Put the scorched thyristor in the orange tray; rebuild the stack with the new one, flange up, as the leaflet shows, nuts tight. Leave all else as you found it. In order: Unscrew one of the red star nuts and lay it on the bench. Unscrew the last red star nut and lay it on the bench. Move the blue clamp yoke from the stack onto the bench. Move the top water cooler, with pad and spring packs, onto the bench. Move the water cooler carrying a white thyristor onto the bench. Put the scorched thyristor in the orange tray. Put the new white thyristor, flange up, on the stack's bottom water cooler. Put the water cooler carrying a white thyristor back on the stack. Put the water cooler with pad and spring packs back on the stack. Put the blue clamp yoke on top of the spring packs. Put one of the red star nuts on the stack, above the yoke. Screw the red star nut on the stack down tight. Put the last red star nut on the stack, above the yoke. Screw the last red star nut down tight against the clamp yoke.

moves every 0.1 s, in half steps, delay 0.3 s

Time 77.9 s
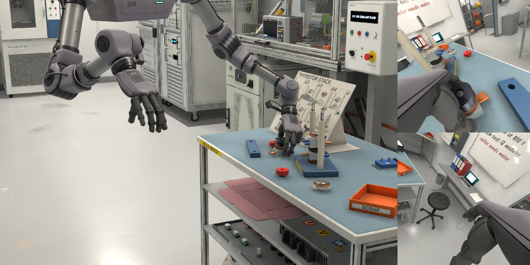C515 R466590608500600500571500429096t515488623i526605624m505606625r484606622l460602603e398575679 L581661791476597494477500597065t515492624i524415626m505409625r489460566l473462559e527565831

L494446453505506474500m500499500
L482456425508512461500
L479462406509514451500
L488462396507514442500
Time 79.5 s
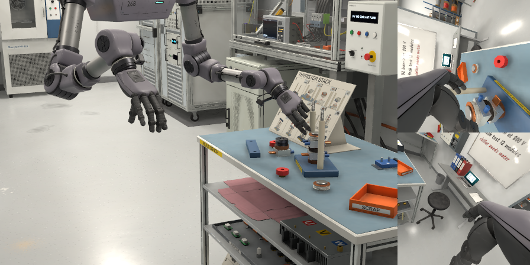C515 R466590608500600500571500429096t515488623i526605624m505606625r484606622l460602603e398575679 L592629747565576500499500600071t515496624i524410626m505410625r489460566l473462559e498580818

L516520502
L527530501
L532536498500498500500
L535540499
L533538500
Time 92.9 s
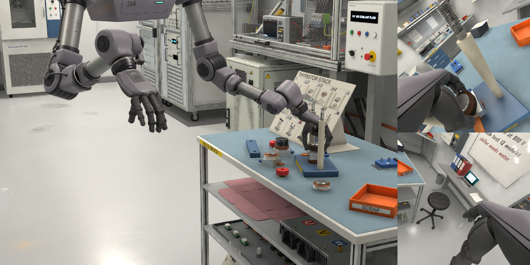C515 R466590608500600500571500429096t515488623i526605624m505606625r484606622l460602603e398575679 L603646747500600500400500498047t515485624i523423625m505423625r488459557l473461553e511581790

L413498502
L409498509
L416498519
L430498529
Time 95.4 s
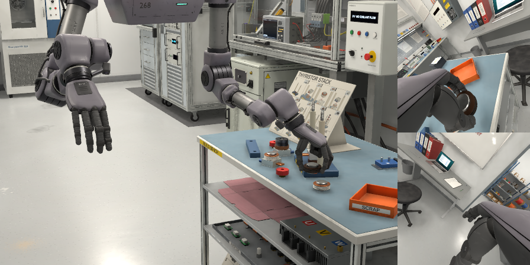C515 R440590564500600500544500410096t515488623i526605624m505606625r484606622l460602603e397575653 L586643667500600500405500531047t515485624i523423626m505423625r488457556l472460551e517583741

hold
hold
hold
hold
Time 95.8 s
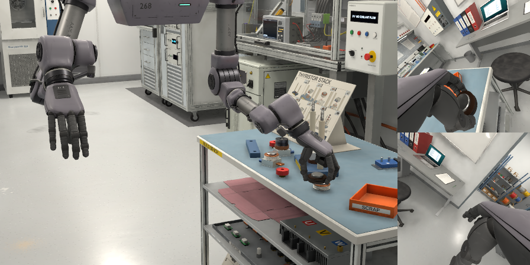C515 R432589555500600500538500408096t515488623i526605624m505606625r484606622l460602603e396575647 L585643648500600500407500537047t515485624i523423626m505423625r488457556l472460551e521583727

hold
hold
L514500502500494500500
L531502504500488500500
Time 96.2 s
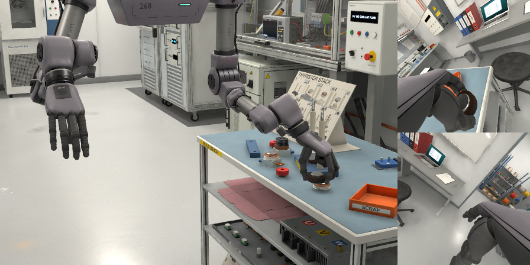C515 R432590556500600500538500408096t515488623i526605624m505606625r484606622l460602603e396575647 L585643649500600500407500537047t515485624i523423626m505423625r488457556l472460551e521583728

L555504506500478500500
L576506509500468500500
L594506511500462500500
L603508514500458500500
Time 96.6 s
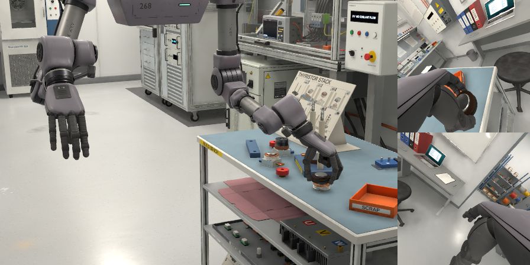C515 R432590556500600500538500408096t515488623i526605624m505606625r484606622l460602603e396575647 L592644650499600500404499528047t515485624i523423626m505423625r488457556l472460551e526583726

L605508515502456498500
L607510515502456498500
L599508512502460498500t501479496
L588506510500464500500
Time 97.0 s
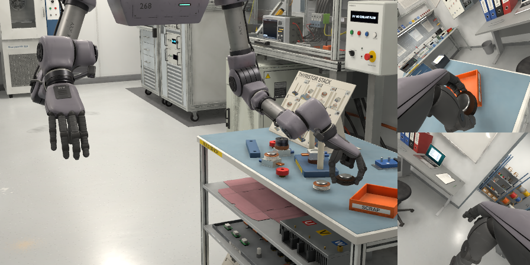C515 R432590556500600500538500408096t515488623i526605624m505606625r484606622l460602603e396575647 L613646653499600500400499498047t515485624i523423626m505423625r488457556l472460551e542582719

L564504507500474500500
L541502506502482498500
L517500504
L504500499500498500500
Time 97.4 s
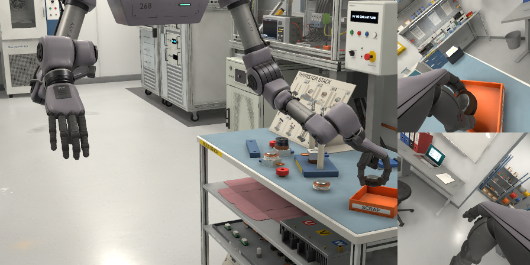C515 R432590556500600500538500408096t515488623i526605624m505606625r484606622l460602603e396575647 L631648655499600500404499473047t515485624i523424626m505423625r488457556l472460551e555577708

hold
hold
hold
L502510502
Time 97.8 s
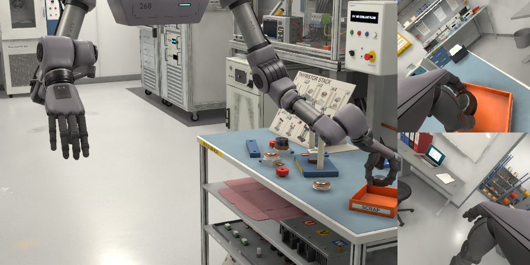C515 R432590556500600500538500408096t515488623i526605624m505606625r484606622l460602603e396575647 L634648656500600500405500469047t515485624i523424626m505423625r488457556l472460551e557576706

L505524503
L505542503
L504556501500500498500
L502554502
L500542500
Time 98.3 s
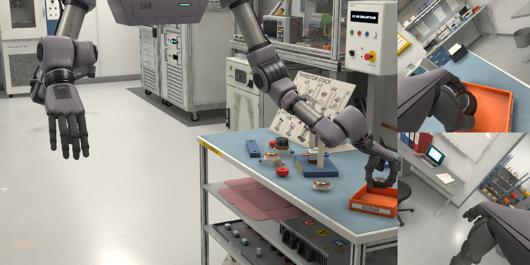C515 R432590556500600500538500408096t515488623i526605624m505606625r484606622l460602603e396575647 L634652656500600500405500469047t515485624i523424626m505423625r488457556l472460551e557576703

L500524500
L500512500
hold
hold
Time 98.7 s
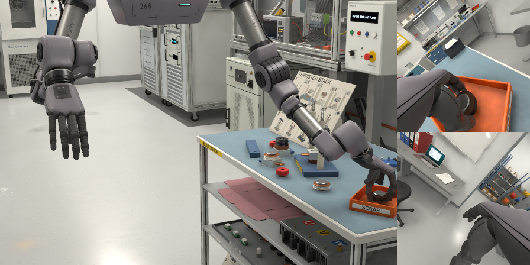C515 R432590556500600500538500408096t515488623i526605624m505606625r484606622l460602603e396575647 L635662656500600500405500469047t515485624i523424626m505423625r488457556l472460551e558574697

hold
hold
hold
L502500502
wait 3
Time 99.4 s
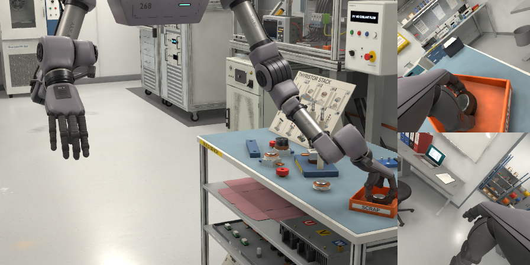C515 R432590556500600500538500408096t515488623i526605624m505606625r484606622l460602603e396575647 L634664656500600500405500469047t515485624i523424626m505423625r488457556l472460551e558573695

Lt501489499i500505499m500505499
Lt499500500i500501500m500501500
Lt500501500i500499500m500499500
hold
Lt501500500i500499500m500499500
Li500499500m500499500
Lt500504500i501495500m500495500
Lt500507500i501492500m500493500r500502504l500502504
Lt500506500m500494500r500501505l501502505
Lt500501500r500501505l501502506
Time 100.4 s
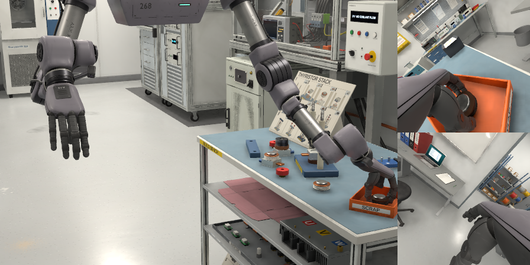C515 R432590556500600500538500408096t515488623i526605624m505606625r484606622l460602603e396575647 L635664657500600500405500469052t515488624i523422626m505421625r488457556l472460551e558573696

Lr500501506l500501504
Lm500499500l500500503
L500494500t500502500i500497500m500496500l500500502
L498480500r500500502
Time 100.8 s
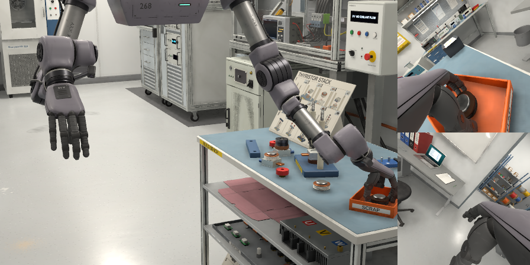C515 R432590556500600500538500408096t515488623i526605624m505606625r484606622l460602603e396575647 L635664657501600500405500469064t515494624i524414626m505415625r488459561l473462557e558573696

L500462502
L500444502
L495440507
L480452519
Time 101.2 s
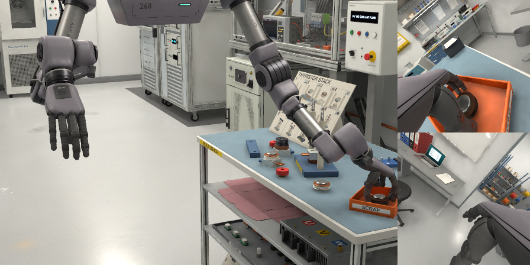C515 R432590556500600500538500408096t515488623i526605624m505606625r484606622l460602603e396575647 L635661657501600500405500469068t515494624i524412626m505411625r489460566l473462559e557575700

L459472538
L442492559
L431506570
L426514575
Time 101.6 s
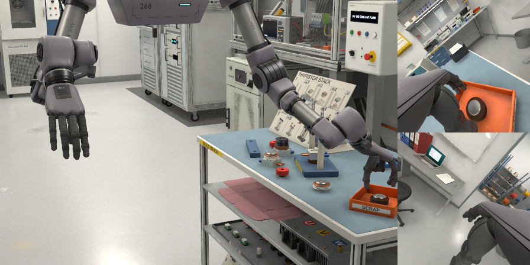C515 R432590556500600500538500408096t515488623i526605624m505606625r484606622l460602603e396575647 L632649659501600500405501469069t515495624i524411626m505411625r489460566l473462560e554578713

L425514573
L422514578
L427514573
L435512566
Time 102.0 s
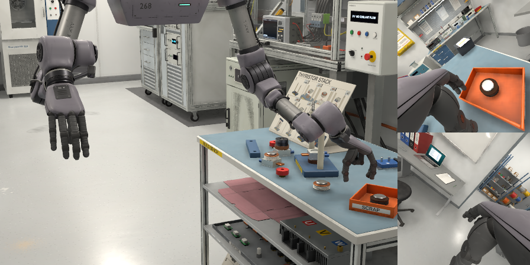C515 R432590556500600500538500408096t515488623i526605624m505606625r484606622l460602603e396575647 L619650672501600500405501469069t515495624i524411626m505411625r489460566l473462560e547580728

L449510552
L465506535
L479504521
hold
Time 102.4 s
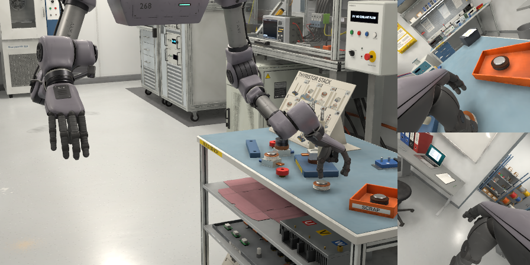C515 R432590556500600500538500408096t515488623i526605624m505606625r484606622l460602603e396575647 L602652689501600500405501469069t515495624i524411626m505411625r489460566l473462560e534578747

hold
hold
hold
hold
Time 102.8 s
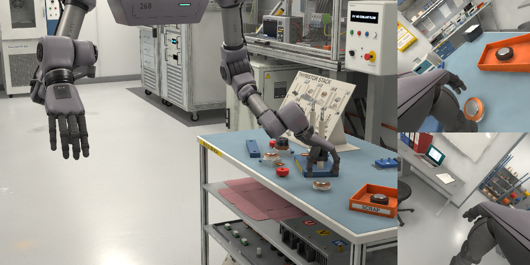C515 R432590556500600500538500408096t515488623i526605624m505606625r484606622l460602603e396575647 L598653693501600500405501469069t515495624i524411626m505411625r489460566l473462560e532578750

L502510500
L502524502
L502538502500500502500
L502544500
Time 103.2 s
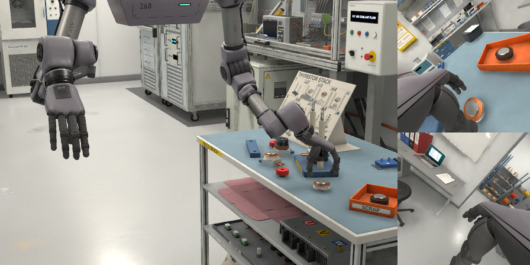C515 R432590556500600500538500408096t515488623i526605624m505606625r484606622l460602603e396575647 L598653693501600500405500469069t515495624i524411626m505411625r489460566l473462560e532578750

L502540500
L500530500
L500516500
hold
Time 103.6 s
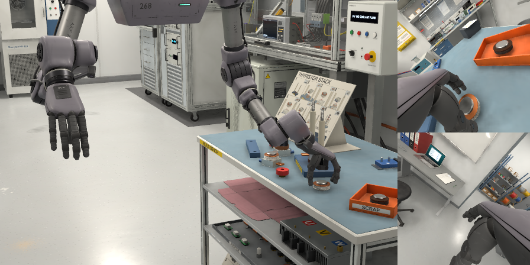C515 R432590556500600500538500408096t515488623i526605624m505606625r484606622l460602603e396575647 L599662693500600500405500469069t515495624i524411626m505411625r489460566l473462560e532579746

hold
Lt500498500i500501500m500502500
Lt500494500i500504500m500505500
hold
Lt500495500i500505500m500505500
Lt500495500i500505500m500505500
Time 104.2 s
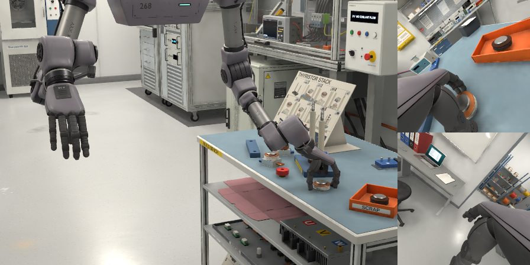C515 R432590556500600500538500408096t515488623i526605624m505606625r484606622l460602603e396575647 L599664693500600500405500469067t515494624i524412626m505412625r489460566l473462560e532579745

Li500505500m500505500
Lt500496500i500505500m500505500
Lt500501500i500505500m500505500
Li500505500m500505500
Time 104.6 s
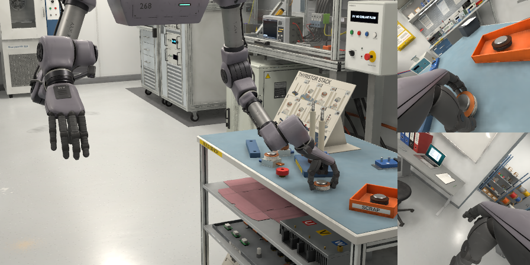C515 R432590556500600500538500408096t515488623i526605624m505606625r484606622l460602603e396575647 L599664693500600500405500469054t515488624i524418626m505419625r489460566l473462560e532579745

Lt501500500i500501500m500501500
Lt501490499i500502499m500502499r500500499l500500499
Lt501482498i500505499m500505498r500500497l500500497
Lt501477497i499509499m500508498
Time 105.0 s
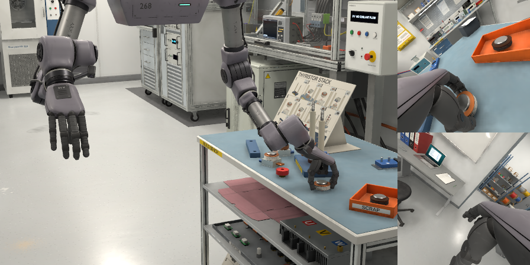C515 R432590556500600500538500408096t515488623i526605624m505606625r484606622l460602603e396575647 L599664693500600500405500469050t515489624i523423626m505423625r489460566l473462560e532579745

Lt501480497m500509498r500500497
Lt501479496i499511498m500511497r500500497l500500498
Ll500500498
Li499511498r500500497l500500498
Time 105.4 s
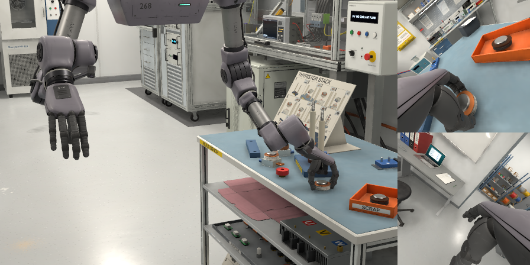C515 R432590556500600500538500408096t515488623i526605624m505606625r484606622l460602603e396575647 L599664693500600500405500469047t515485624i523423625m505423625r489460564l473462557e532579745

L500498500l500500498
L500488500r500499497l500499498
L498474498
L489456493
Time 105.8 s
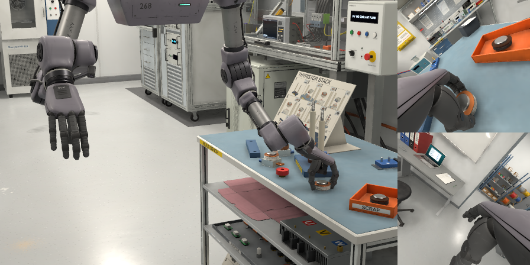C515 R432590556500600500538500408096t515488623i526605624m505606625r484606622l460602603e396575647 L599664693500600500405500469047t515485624i523423625m505423625r489460560l473462554e532579745

L474442489r500499498l500499498
L455436482
L440436476
L440444472
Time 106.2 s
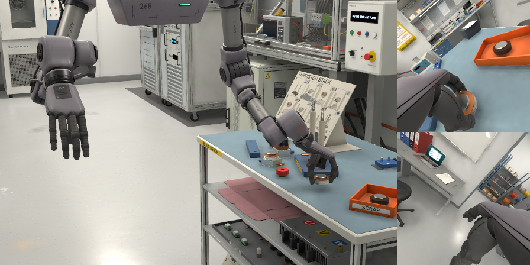C515 R432590556500600500538500408096t515488623i526605624m505606625r484606622l460602603e396575647 L596656692500600500405500469047t514485624i523423625m505423625r488458557l473461552e530579748

L446454475
L461466483
L477480491
L489490495
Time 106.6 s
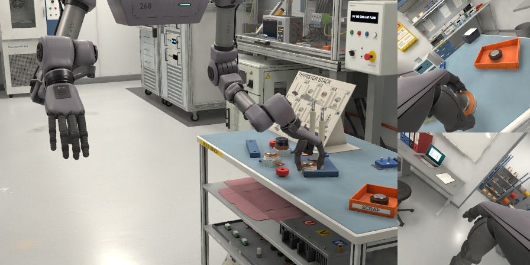C515 R432590556500600500538500408096t515488623i526605624m505606625r484606622l460602603e396575647 L584644687500600500405500469047t514485624i523423625m505423625r488458556l472461551e518579747

hold
hold
hold
B496500503
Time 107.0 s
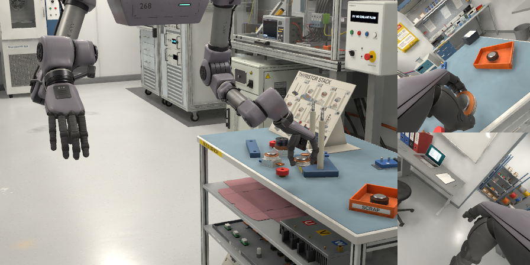C515 R432590556500600500538500408096t515488623i526605624m505606625r484606622l460602603e396575647 L580641685500600500405500469047t514485624i523423625m505423625r488458556l472461551e514579746

B488501511
B475503523
B462504535
B452505545
B443505553
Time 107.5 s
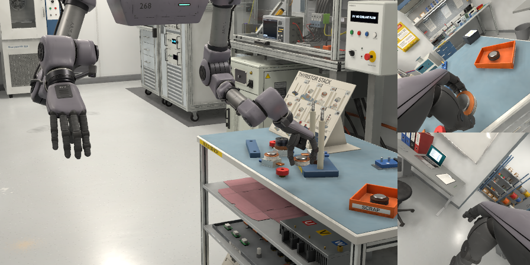C515 R435589558500600500540500408096t515488623i526605624m505606625r484606622l460602603e397575650 L580641690500600500406500467047t514485624i523423625m505423625r488458556l472461551e512579753

B438505557
B437505558
B437505558
B442505554
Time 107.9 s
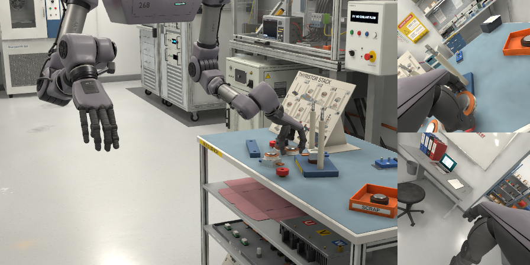C515 R447590572500600500551500414096t515488623i526605624m505606625r484606622l460602603e399575658 L576641721500600500410500456047t514485624i523423625m505423625r488458556l472461551e502579773

B449504548
B459504538
B470503528
B484502515
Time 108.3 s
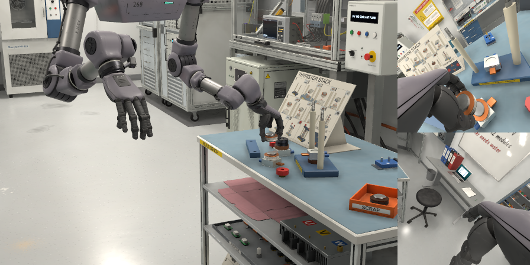C515 R462590599500600500566500425096t515488623i526605624m505606625r484606622l460602603e399575675 L561641769499600500420499440047t514485624i523423625m505423625r488458556l472461551e476579808

hold
hold
hold
hold
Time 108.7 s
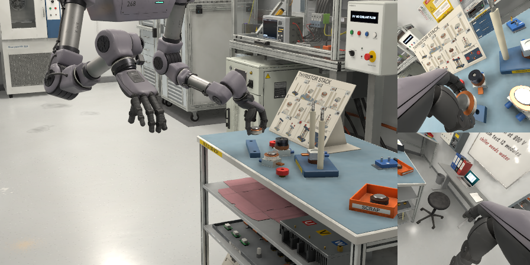C515 R466590609500600500571500430096t515488623i526605624m505606625r484606622l460602603e398575679 L553641786500600500424500434047t514485624i523423625m505423625r488458556l472461551e468579816

Lt503480497m500511498r500499500l500499500
hold
hold
hold
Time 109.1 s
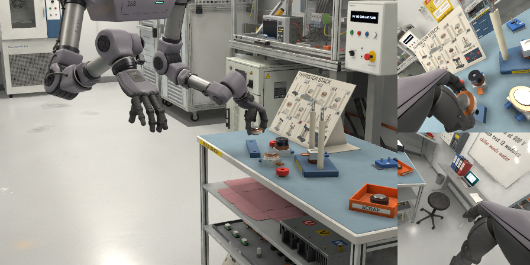C515 R467590608500600500571500430096t515488623i526605624m505606625r484606622l460602603e398575679 L553641785500600500424500435047t514485624i523423625m505423625r488458556l472461551e469579816

L507498489500506500500
L516498477500512500500
L528498458500520500500
L538498442500528500500t501479496
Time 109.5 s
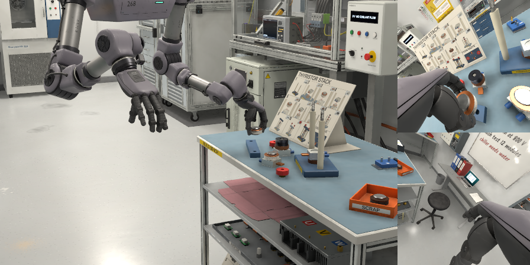C515 R467590609500600500571500430096t515488623i526605624m505606625r484606622l460602603e398575679 L553641785500600500424500435047t516485624i523423625m505423625r488457556l472460551e469579816

L548500428500536500500
L554500419500542500500
L555498415498544499500
L554498419498542499500
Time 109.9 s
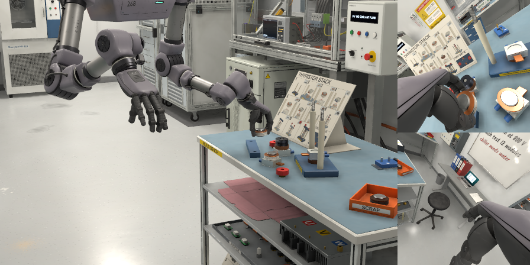C515 R467590609500600500571500430096t515488623i526605624m505606625r484606622l460602603e398575679 L560641775499600500414500449047t515485624i523423625m505423625r488457556l472460551e474581809

L560498423498542499500
L565498426500538500500
L566500445500528500500
L567502464498520499500
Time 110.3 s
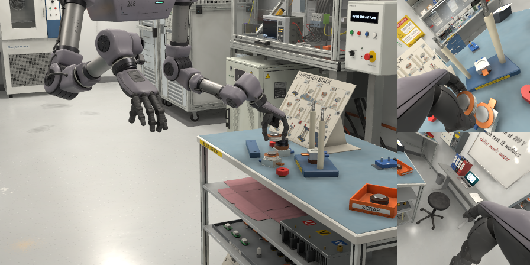C515 R466590609500600500571500430096t515488623i526605624m505606625r484606622l460602603e398575679 L571642758499600500402499478047t515485624i523423625m505423625r488457556l472460551e484584799

L571504483
L574504495499504498500
L572504500
L568504501
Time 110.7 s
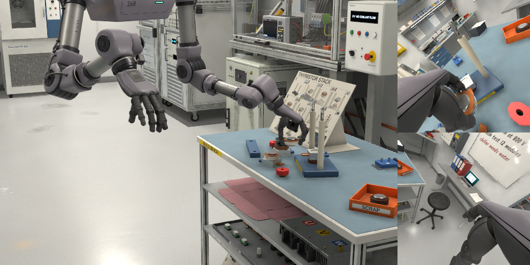C515 R467590609500600500571500430096t515488623i526605624m505606625r484606622l460602603e398575679 L586643747499600500400499498047t515485624i523423625m505423626r488457556l472460551e498583793

L554502500
L535500501
L516498500
L506498502
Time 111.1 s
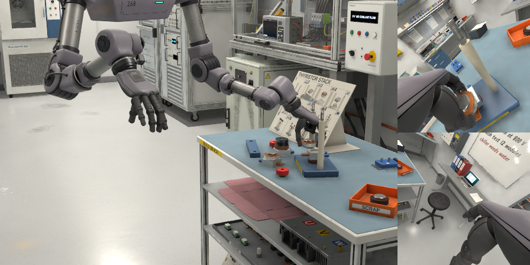C515 R467590609500600500571500430096t515488623i526605624m505606625r484606622l460602603e398575679 L601644747500600500400500499047t515485624i523423625m505423626r488457556l472460551e510581790

hold
Lt500479496
hold
hold
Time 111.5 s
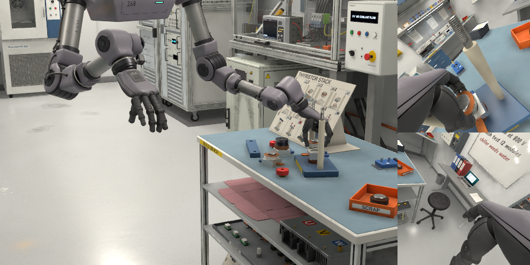C515 R467590609500600500571500430096t515488623i526605624m505606625r484606622l460602603e398575679 L604644747500600500400500499047t515485624i523423625m505423626r488457556l472460551e512580790

hold
hold
L501498496
hold
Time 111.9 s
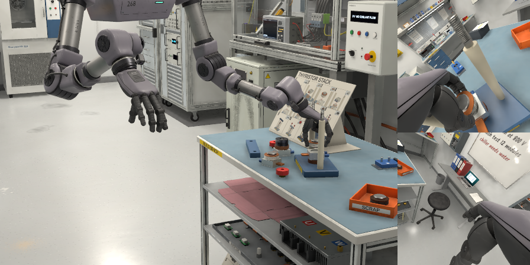C515 R467590609500600500571500430096t515488623i526605624m505606625r484606622l460602603e398575679 L604644747500600500400500499047t514485624i523423625m505423626r488457556l472460551e512580790

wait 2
L500500500
L501502498
L501504498t503479496m500511497
L501506498502500501500
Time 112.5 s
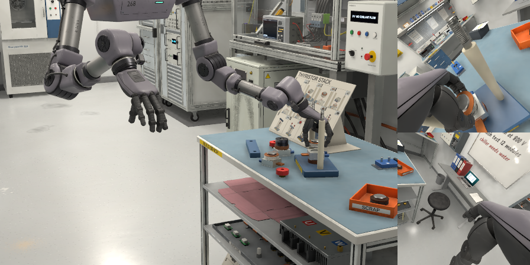C515 R467590609500600500571500430096t515488623i526605624m505606625r484606622l460602603e398575679 L604644747500600500400500499047t514485624i523423625m505423626r488457556l472460551e512580789

L501508498
L501508498
L501508498
L501508498
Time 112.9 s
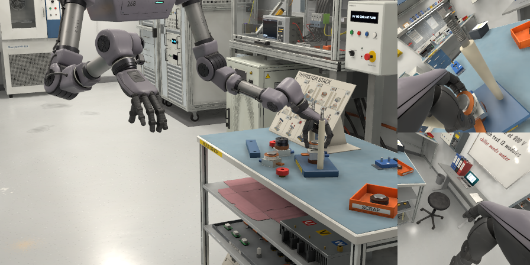C515 R467590609500600500571500430096t515488623i526605624m505606625r484606622l460602603e398575679 L604645746500600500400500498047t515485624i523423625m505423626r488457556l472460551e512580789

L500508500
L502508501
L502508501
L500498500
